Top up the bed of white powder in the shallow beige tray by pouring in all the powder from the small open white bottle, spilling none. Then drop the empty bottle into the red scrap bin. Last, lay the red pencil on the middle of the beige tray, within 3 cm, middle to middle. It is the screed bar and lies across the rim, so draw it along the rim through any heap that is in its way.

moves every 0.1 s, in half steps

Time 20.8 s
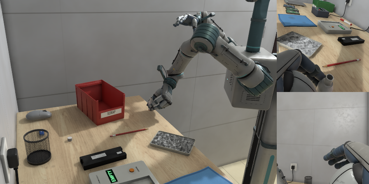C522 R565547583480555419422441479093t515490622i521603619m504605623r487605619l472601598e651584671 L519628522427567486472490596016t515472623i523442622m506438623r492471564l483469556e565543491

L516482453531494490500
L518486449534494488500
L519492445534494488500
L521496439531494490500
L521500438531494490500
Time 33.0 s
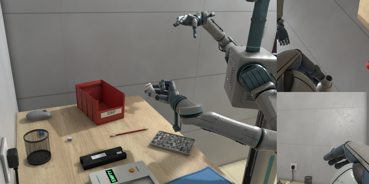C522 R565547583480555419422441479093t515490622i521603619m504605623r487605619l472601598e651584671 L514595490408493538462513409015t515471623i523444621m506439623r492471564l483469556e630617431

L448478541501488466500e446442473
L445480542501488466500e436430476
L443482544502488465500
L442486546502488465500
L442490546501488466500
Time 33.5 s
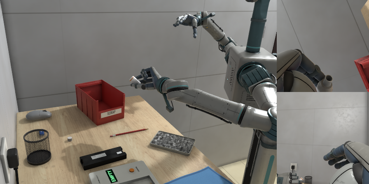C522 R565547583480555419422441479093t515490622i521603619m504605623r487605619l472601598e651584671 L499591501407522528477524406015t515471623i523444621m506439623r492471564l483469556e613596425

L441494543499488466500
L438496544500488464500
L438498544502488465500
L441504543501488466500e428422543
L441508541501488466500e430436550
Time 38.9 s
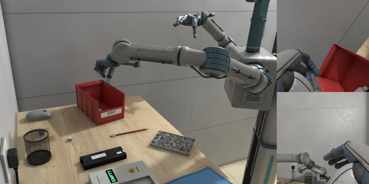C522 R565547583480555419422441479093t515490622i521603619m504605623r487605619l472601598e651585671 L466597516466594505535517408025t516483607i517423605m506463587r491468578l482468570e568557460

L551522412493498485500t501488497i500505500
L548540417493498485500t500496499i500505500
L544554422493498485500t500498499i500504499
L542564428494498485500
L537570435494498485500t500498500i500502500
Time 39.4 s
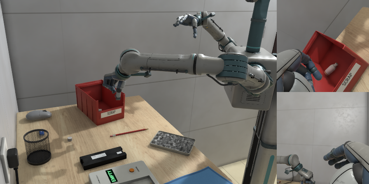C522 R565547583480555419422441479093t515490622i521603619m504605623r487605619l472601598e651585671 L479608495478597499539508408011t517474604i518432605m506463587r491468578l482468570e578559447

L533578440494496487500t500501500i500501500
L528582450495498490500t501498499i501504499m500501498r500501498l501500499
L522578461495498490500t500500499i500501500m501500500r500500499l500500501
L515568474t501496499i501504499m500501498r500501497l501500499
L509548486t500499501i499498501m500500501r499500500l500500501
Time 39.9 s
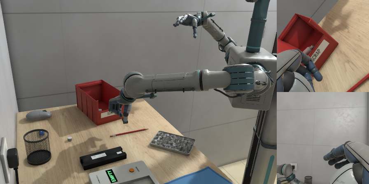C522 R565547583480555419422441479093t515490622i521603619m504605623r487605619l472601598e651584671 L487629482487599494541500409008t517472603i518435605m507464586r491469578l482468570e582566441

L504522495r500500501
Lr500500501
Li500499500
hold
L499510502
L498530506500502500500
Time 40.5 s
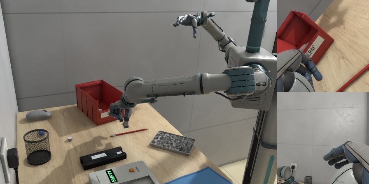C522 R565547583480555419422441479093t515490622i521603619m504605623r487605619l472601598e651584671 L487632482487599494541500409008t517472604i518433605m506464587r491469579l482468570e582567440

L497544508
L497548508
L498544506
L501534504
L501524503
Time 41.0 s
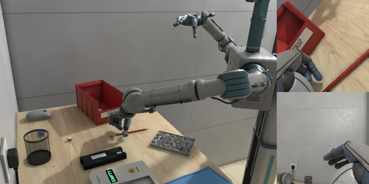C522 R565547583480555419422441479093t515490622i521603619m504605623r487605619l472601598e651584671 L487643483487599494540500408008t517472604i518433605m506464587r491469579l482468570e579570441

L500518500
L500516500
L500516500
L501518498
hold
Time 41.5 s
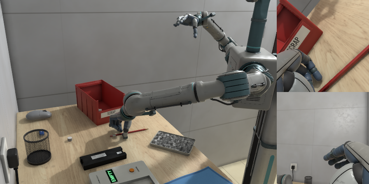C522 R565547583480555419422441479093t515490622i521603619m504605623r487605619l472601598e651584671 L487646484486599495540501409007t517472604i518435603m506464587r491469579l482468570e578571442

Li499498503
hold
Li499497503
L501512496t501498500i500499502r500500499
L501506496t500495498i500502500m500501497r500501496l501500497
L501504496m500502496l502501496
Li500503500m500502496r500501496
Lt500498500i500503500m500502496r500501496l502501496
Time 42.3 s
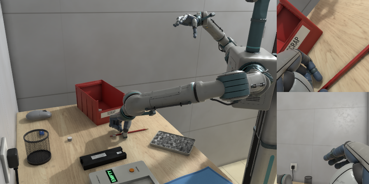C522 R565547583480555419422441479093t515490622i521603619m504605623r487605619l472601598e651585671 L487645484487599495540501408001t517467602i518436603m506466583r491469575l483469567e578571441

Lm500502496r500501496l501501496
Lt500498500i500502500m500501496r500501496
Lt500498500i500502500m500501496r500501496l501500497
Lt500497500i500502500m500501496r500501496
Li500502500m500501496r500501496l501499498
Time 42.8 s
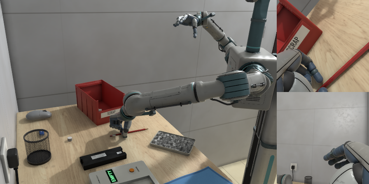C522 R565547583480555419422441479093t515490622i521603619m504605623r487605619l472601598e651584671 L487646484487599495540500408000t517464603i519440603m506468577r492471571l484470561e578571441

Lt500497500i500502500r500501496
Li500502500m500500497l500499499
Lt500498499i500502500r500500497
Lt500498499i500502500m500499498
L500500500i500502500
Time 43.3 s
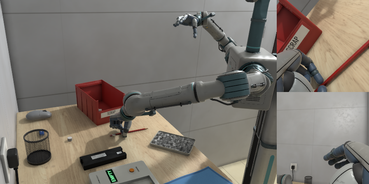C522 R565547583480555419422441479093t515490622i521603619m504605623r487605619l472601598e651584671 L487646483487599494540500408000t517461602i519442602m507468573r492472567l483469559e578571441

Lt500498500i500502500r500499498
L500502500i500502500
Lt501497500r500499498
Lt501497499i501502499r500500497
hold
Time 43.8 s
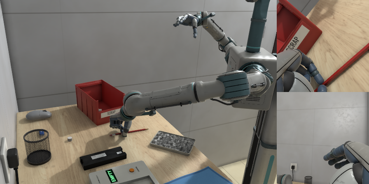C522 R565547583480555419422441479093t515490622i521603619m504605623r487605619l472601598e651584671 L487646484487599494540500408000t517460603i519443602m507467572r492471566l483469559e578571441

Li500503499
hold
hold
hold
L500496500
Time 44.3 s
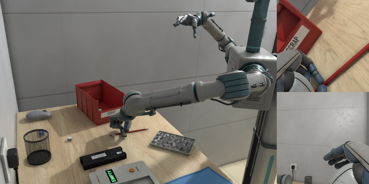C522 R565547583480555419422441479093t515490622i521603619m504605623r487605619l472601598e651584671 L487646483487599494540500408000t518460603i519444602m507467573r492471566l483469559e578571441

L500488500
L501482498t500496498
L503480499t500498499i500501500m500500501r499500499
L505478498m500500503r499499501l501500503
L506472496500498500500m500499504r499499502l500500504
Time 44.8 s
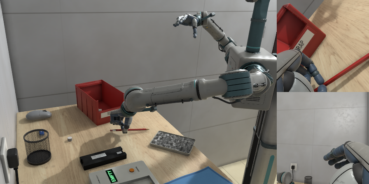C522 R565547583480555419422441479093t515490622i521603619m504605623r487605619l472601598e651584671 L488640483487599494540500409000t517459603i519444603m507467574r492471567l483469559e580570441

L513464492501492498500m500499504r500500502
L524454485501486498500r500500501l500500503
L540452476500478500500
L553456468500470500500
L566468463500466500500
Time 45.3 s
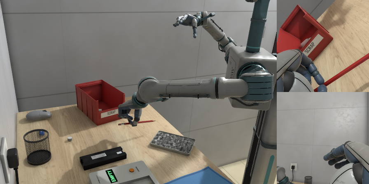C522 R565547583480555419422441479093t515490622i521603619m504605623r487605619l472601598e651584671 L498629477488599492557501418000t517459603i519444603m507467577r492470570l482469562e593569433

L572482463501466498500t500497499i500502499e588600448
L573496466501468498500i501503498m500500499r500500498l501500500e581650462
L567508464499466497500t501496498m500500498r500500497l501500499e570646486
L559516463498466499500m500501497r500500496l501500498e563604501
L551520469498470499500m500501497
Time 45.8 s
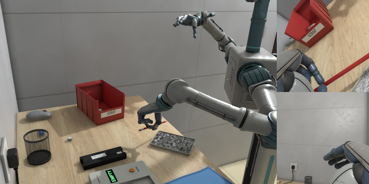C522 R565547583480555419422441479093t515490622i521603619m504605623r487605619l472601598e651584671 L515630468490599490579502439000t518459603i520444603m507467575r492470568l483469560e614600426

L538524475499476497500r500500496l501500499
L525524483499484497500
L514518490499492497500m500500499
Lt500498499i500501500m500499500r499500499
Lm500499502r499500501l501500502
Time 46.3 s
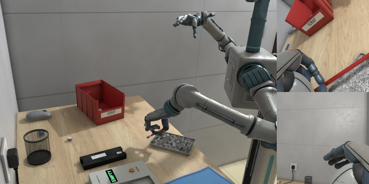C522 R565547583480555419422441479093t515490622i521603619m504605623r487605619l472601598e651584671 L520634465493599489585500448000t518459603i520444603m507467573r492471566l483469559e621608427

L500500500498500499500m500499503r499500502l501500503
L500500500m500500504r500500502l501500504
hold
L500500500500498500500
L503502499500494500500
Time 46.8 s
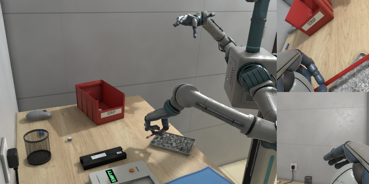C522 R565547583480555419422441479093t515490622i521603619m504605623r487605619l472601598e651584671 L520634465493599488586500449000t517459603i520444603m507467577r492471569l483470562e621608427

L504504499500490500500
L503506499500488500500
L503506499500488500500
L503506499500488500500
L503506499500486500500r499500500
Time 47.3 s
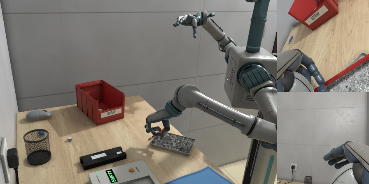C522 R565547583480555419422441479093t515490622i521603619m504605623r487605619l472601598e651584671 L521635465494599487591500459000t517459603i520444603m507467577r492471569l483470562e622609427

L503506499500486500500
L503508499500488500500
L504512499500492500500
L504516499500494500500
L503520499500496500500
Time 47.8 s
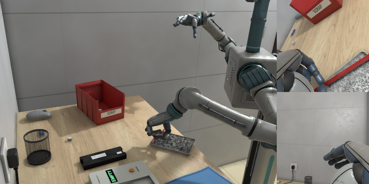C522 R565547583480555419422441479093t515490622i521603619m504605623r487605619l472601598e651584671 L522638464496599487594500467000t517459603i520444603m507467577r492471570l483469562e624610428

L501520498
L501516498
L502514501
L502512501
L500510500
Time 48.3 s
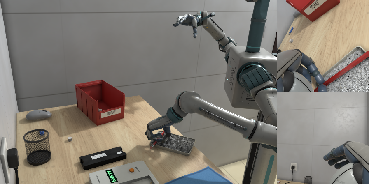C522 R565547583480555419422441479093t515490622i521603619m504605623r487605619l472601598e651584671 L522642464495599487594500467000t517459603i520444603m507467577r492471570l483469562e625611428

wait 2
Lt501498499i500502499r500500499
Lr500500498
Lt501497499i500503499m500500498r500500497l501500499
Lm500500497
Lm500500497r500500496l501500498
L501500498m500500497
L506498496t501496498r500500497
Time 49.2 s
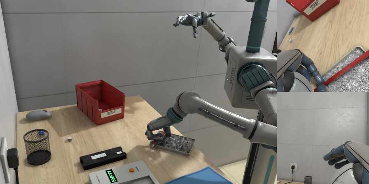C522 R565547583480555419422441479093t515490622i521603619m504605623r487605619l472601598e651584671 L522642464495599487594500467000t517459603i519444603m507467574r492471567l483470560e625611428

L515500494
L522500491t501498499i500502499m500500501
L525500489i500501499m500500502r499500500l501499502
L525500488m500500503r499500501l501499503
L525500488m500500503r499500502
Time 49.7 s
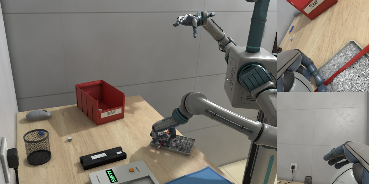C522 R565547583480555419422441479093t515490622i521603619m504605623r487605619l472601598e651584671 L528642462495599487595500467000t518459603i519444603m507467575r492471568l483469561e631615430

L528502486l501500503
L530500487
L530500487
L528500486
L528500486
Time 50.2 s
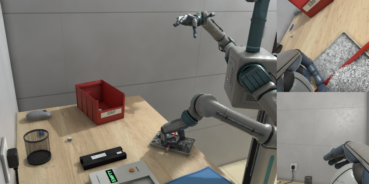C522 R565547583480555419422441479093t515490622i521603619m504605623r487605619l472601598e651584671 L536642458495599487595500467000t518459603i519444603m507467577r492471570l483469563e640618433

L529502489
L529500489
L528500486
L528502486
L525500488
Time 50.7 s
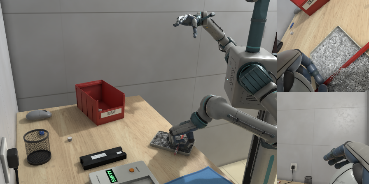C522 R565547583480555419422441479093t515490622i521603619m504605623r487605619l472601598e651584671 L543642455495599487595500467000t518459603i519444603m507467577r492471570l483469563e648621438

L523500489
L520502490
L515502494
L507500498
hold
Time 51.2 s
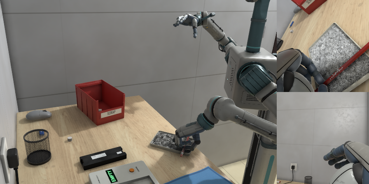C522 R565547583480555419422441479093t515490622i521603619m504605623r487605619l472601598e651584671 L548642453495599487595500467000t518459603i519444603m507467577r492471570l483469563e653621440

hold
hold
hold
hold
hold
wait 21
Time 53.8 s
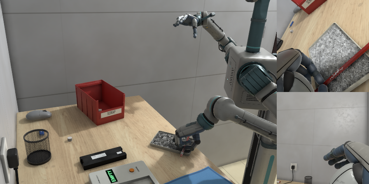C522 R565547583480555419422441479093t515490622i521603619m504605623r487605619l472601598e651584671 L548642453496599487595500467000t518459603i519444603m507467577r492471570l483469563e653621440

hold
hold
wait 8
L490500505
L478500509
L471502511
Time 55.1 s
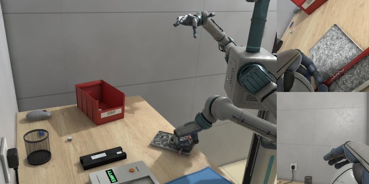C522 R565547583480555419422441479093t515490622i521603619m504605623r487605619l472601598e651584671 L546642454496599487595500467000t518459603i519444603m507467577r492471570l483469563e651621439

L470500513
L472500514
L470500513
L473500512
L477500511
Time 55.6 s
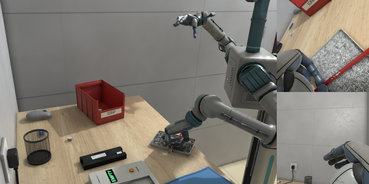C522 R565547583480555419422441479093t515490622i521603619m504605623r487605619l472601598e651584671 L538642457496599487595500467000t518459603i519443603m507467577r492471570l483469563e642619435

L485500506
hold
hold
hold
hold
